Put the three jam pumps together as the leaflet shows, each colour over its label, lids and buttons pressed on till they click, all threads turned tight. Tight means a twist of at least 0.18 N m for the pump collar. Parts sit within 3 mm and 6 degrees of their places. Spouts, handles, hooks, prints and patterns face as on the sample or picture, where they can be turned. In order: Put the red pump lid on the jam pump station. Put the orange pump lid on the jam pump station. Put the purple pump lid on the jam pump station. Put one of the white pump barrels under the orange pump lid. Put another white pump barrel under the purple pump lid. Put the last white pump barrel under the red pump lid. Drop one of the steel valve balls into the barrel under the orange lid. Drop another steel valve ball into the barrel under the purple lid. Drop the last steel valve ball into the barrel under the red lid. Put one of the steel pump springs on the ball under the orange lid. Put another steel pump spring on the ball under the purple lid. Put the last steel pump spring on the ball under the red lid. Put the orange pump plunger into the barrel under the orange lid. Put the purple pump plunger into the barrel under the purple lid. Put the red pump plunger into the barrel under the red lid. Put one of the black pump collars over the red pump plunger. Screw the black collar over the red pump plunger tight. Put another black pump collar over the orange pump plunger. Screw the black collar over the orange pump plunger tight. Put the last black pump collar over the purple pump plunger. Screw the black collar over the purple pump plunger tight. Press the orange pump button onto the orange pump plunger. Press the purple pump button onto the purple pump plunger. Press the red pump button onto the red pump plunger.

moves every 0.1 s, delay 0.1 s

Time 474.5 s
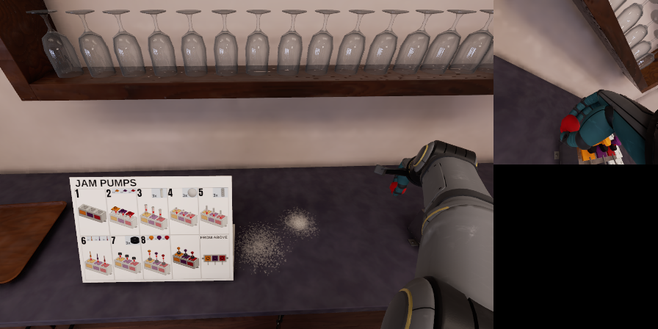C538 R596599354508599513552484584027t513518604i518557605m503558605e537549261

B500447501
B500440501
B501435500
B501431500
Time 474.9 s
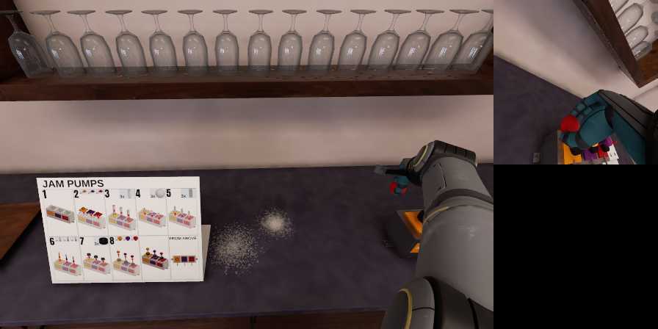C538 R596599354508599514552484584027t513518604i518557605m503558605e537549261

B500428501
B500426501
B500426501
B500428500
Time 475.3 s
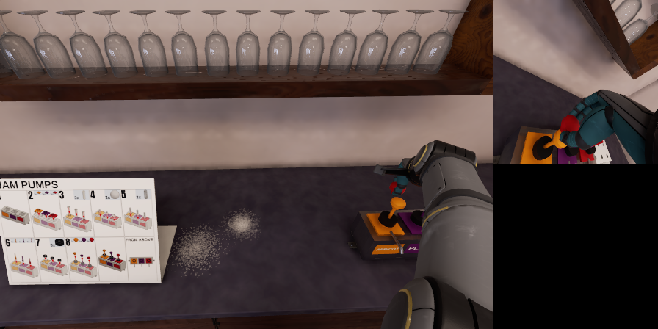C538 R596599354508599514552484584027t513518604i518557605m503558605e536549261

B500431501
R499500500 B501435501
B501441501
R499500501 B500447500
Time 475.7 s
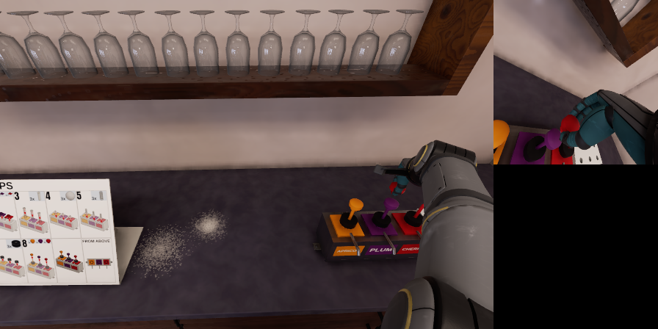C538 R595599354508599513552484584027t513518604i518557605m503558605e536549261

B500455500
B500463500
B500473500
B500482500
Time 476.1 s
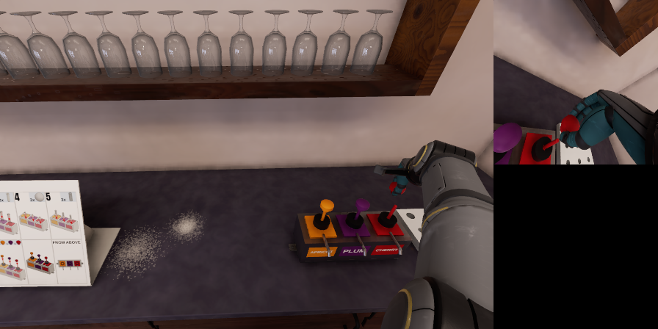C538 R595599354508599513552484584027t513518604i518557605m503558605e536549260

hold
hold
hold
hold
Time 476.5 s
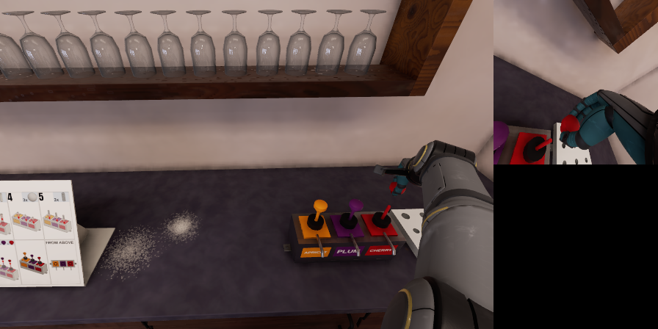C538 R596599354508599513552484584027t513518604i518557605m503558605e537549261

hold
R503506500
R504512499
R505515498499501500500
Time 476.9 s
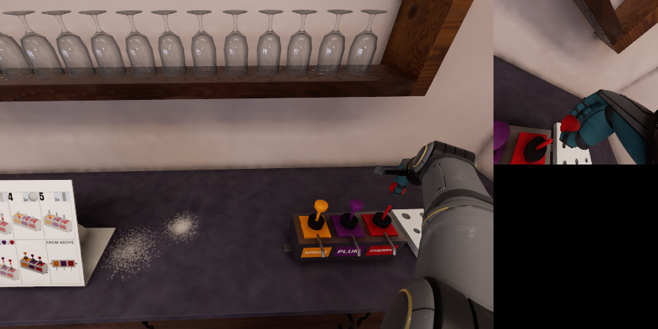C538 R596601354508599513552484584027t513518604i518557605m503558605e537549261

R505514498
R504509498
hold
hold
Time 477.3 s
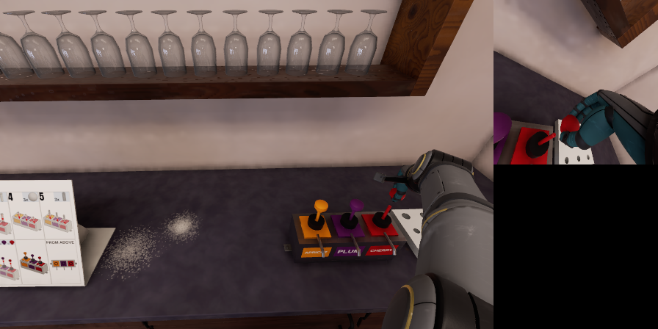C538 R597604353508599513553485583027t513518604i518557605m503558605e537549261

R501501501t500514497
hold
hold
hold
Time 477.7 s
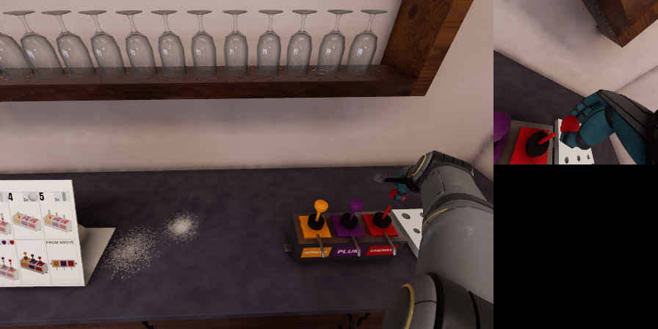C538 R597604353508599513553485583027t512518604i518557605m503558605e537549261

hold
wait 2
R499506501
R498511501499500501500
R498515501
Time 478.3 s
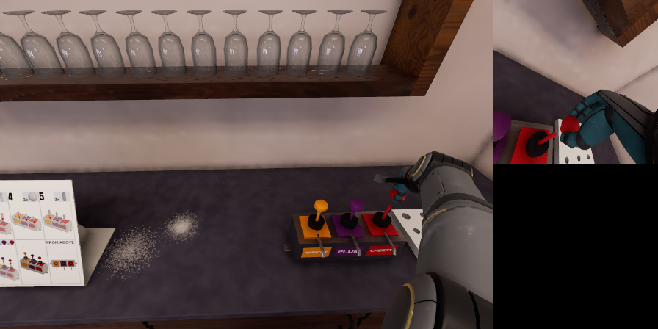C538 R597606353508599512553485583027t512518604i518557605m503558605e537549262

R499516501
R500514501
R500512501
R500509501
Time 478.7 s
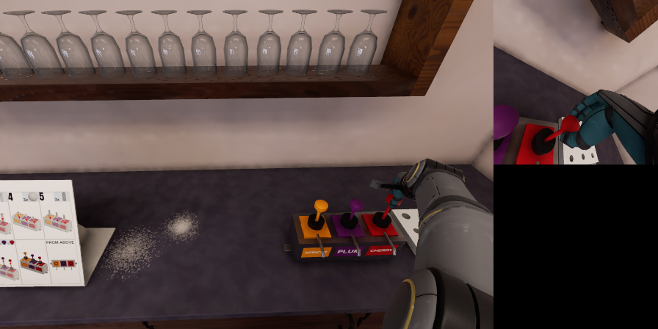C538 R597610354507599512553486583027t512518604i518557605m503558605e538549263

R500507500
hold
hold
hold
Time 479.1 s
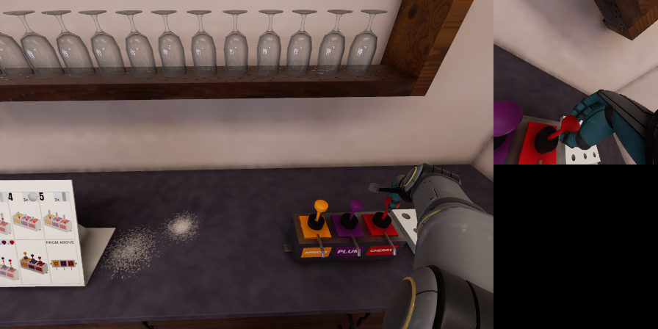C538 R597612353507599512553486583027t512518604i518557605m503558605e538549263

R500500501
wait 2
Rt503517496i499489497m501495499
R500501501t504527491i499482494m501491497
R500503501t504532488i499479492m501490496
R500506501t504532488i500478492m500489496
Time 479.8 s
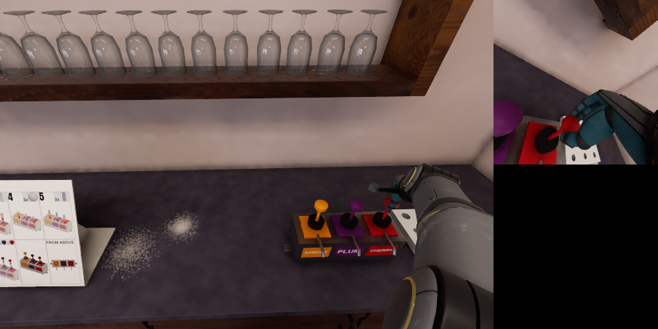C538 R597612354507599512553486583026t513519604i517557605m504558605e538549263

R501509500
R501510500
R500511500i497479492
R500512501
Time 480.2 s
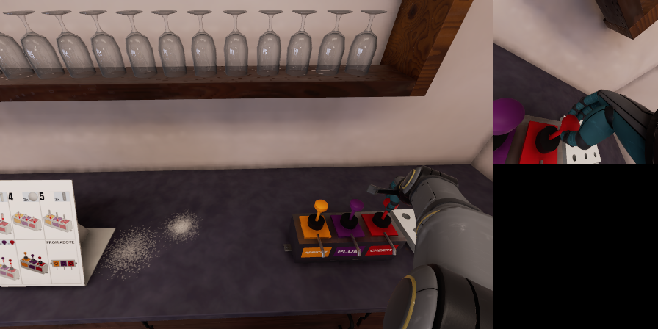C538 R597613354508599512553485583025t513519604i520556605m504558605e539549263

R500513501
R501514501
hold
hold
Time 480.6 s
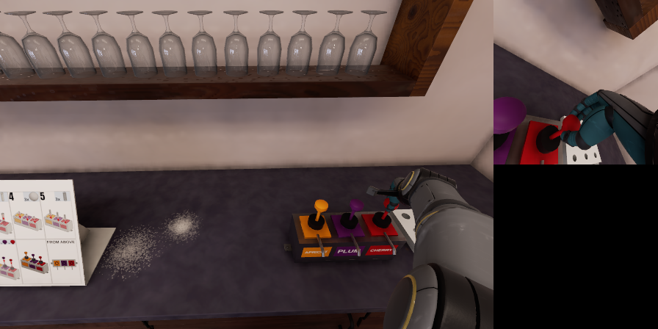C538 R597614354508599513553485583025t512519604i517557605m503558605e539549264

hold
R501509501
R501506501
R501503501
R501501501t503525492i500484495m500491498
Rt501509498i500494498m500497499
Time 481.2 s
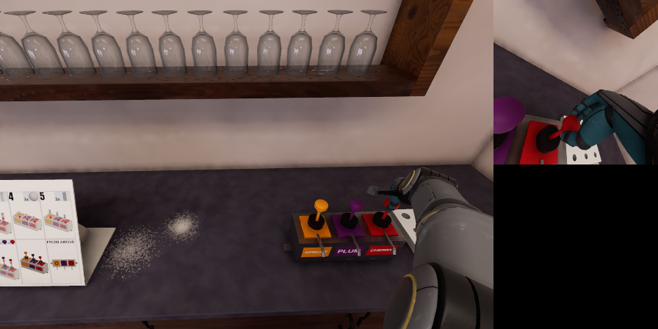C538 R597614354508599512553486583026t512519604i517557605m503558605e539549264

Rt500499500i500501500m500501500
Rt500499500
Rt500499500i499502500m500502500
Rt500498500i500502500m500502500
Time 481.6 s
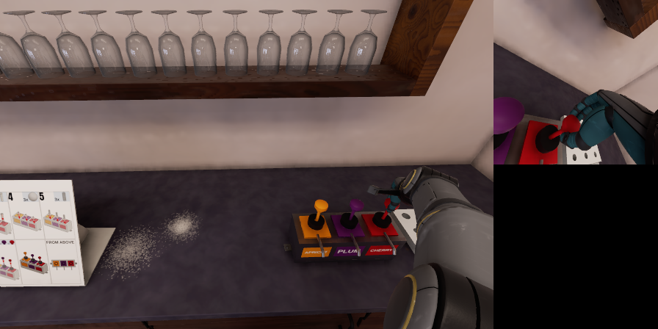C538 R597614353507599512553486583030t512517604i517559605m503560605e539549263

Rt500495500i500506500m500506500
Rt500491500i500509500m500509500
Rt501494500m500507500
hold
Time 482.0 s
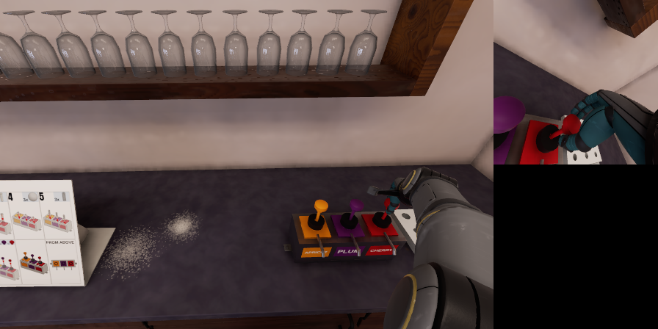C538 R597614353507599512553486583045t512510604i517567605m503568605e539549263

hold
Ri501500500
hold
Rt500501500
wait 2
R500490500t500505500i500495500m501495500
R497480501500499500500t500508500m501497500
R483471505499494500500t500502500i500498500m500498500
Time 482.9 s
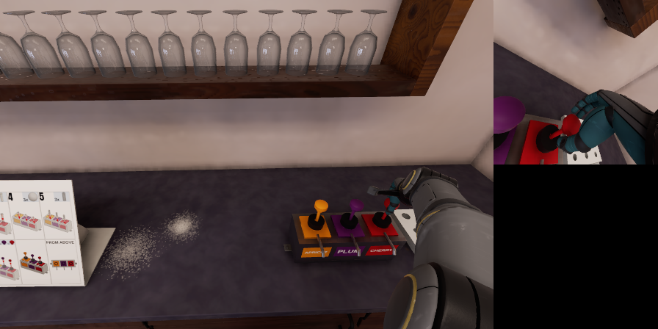C538 R597613353507599512553486583042t513512604i518566605m503567605e538549263

R467467509497488501500t500504500i500497500m500498500
R452466512496482501500t501513497i499490498m500494499
R444466514495479501500t500502500i500498500m500499500
R439467515495477501500t499497500i500502500m500500501
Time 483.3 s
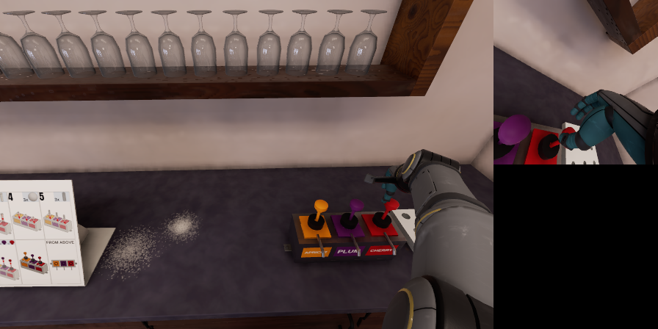C538 R587603356506599510542489590027t513521603i518559605m504562605e536549260

R437468516494477502500m500502501
R437469516494477502500
R439470516494478502500
R444472514495480502500
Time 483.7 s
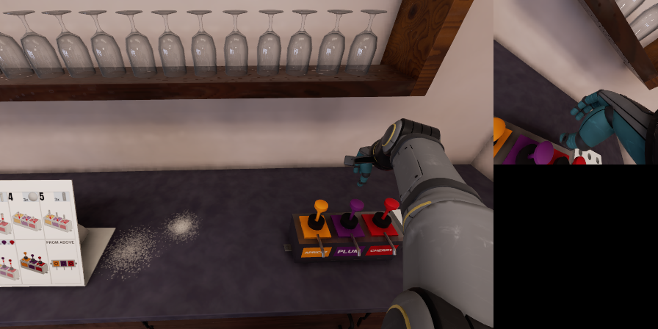C538 R567593361502600505519495598036t512515604i518563605m503564606e536549260

R452476512496482502500
R463481509497486502500
R474487507498490501500
R485492504
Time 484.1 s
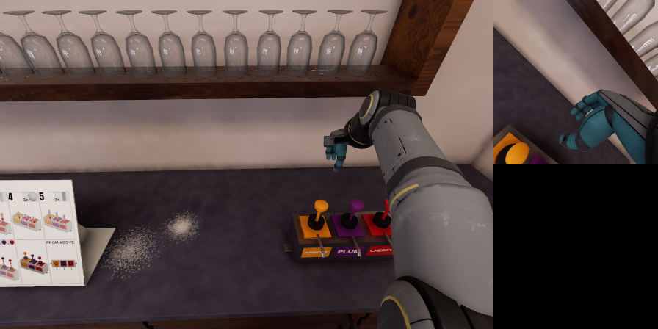C538 R552585364500600501501499600036t512515604i518563605m503564606e537549263

hold
hold
R500500501
hold
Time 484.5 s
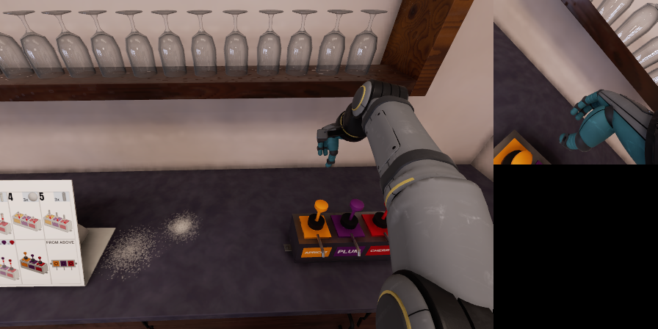C538 R550584365500600500497500600036t512515604i518563605m503564606e537549263

hold
B500502500
B500506500
B499513500
B499521500
B499528500
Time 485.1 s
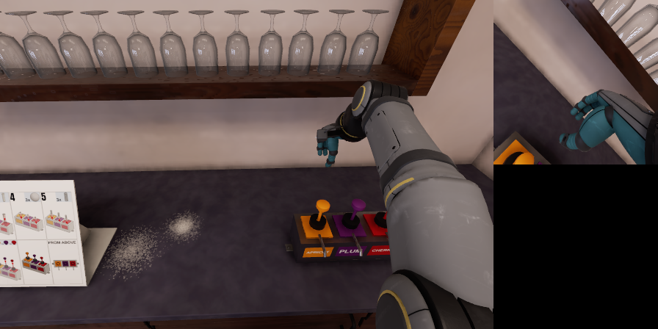C538 R550584365500600500498500600036t512515604i518563605m503564606e535549263

B499535500
B498541500
B497548499
B497553499
